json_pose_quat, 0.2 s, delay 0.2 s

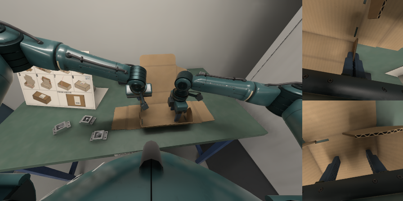R 431 -123 15, 0 1 -100, -99 -12 0, 64. L 492 59 72, 44 5 -90, -11 99 1, 3. Base. Head 0 46. Camera 107 1 446, 70 0 -71, 0 -100 0
{"right": {"position": [0.431, -0.123, 0.015], "rotation": [0.003, -0.748, 0.664, 0.002], "gripper": 0.064}, "left": {"position": [0.492, 0.059, 0.072], "rotation": [0.227, -0.051, 0.972, 0.015], "gripper": 0.003}, "base": [0.000, 0.000, 0.000], "head": [0.001, 0.798]}

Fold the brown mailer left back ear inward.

{"right": {"position": [0.432, -0.124, 0.001], "rotation": [0.004, -0.742, 0.670, 0.002]}, "left": {"position": [0.463, 0.055, 0.046], "rotation": [0.220, -0.048, 0.974, 0.014], "gripper": 0.000}}
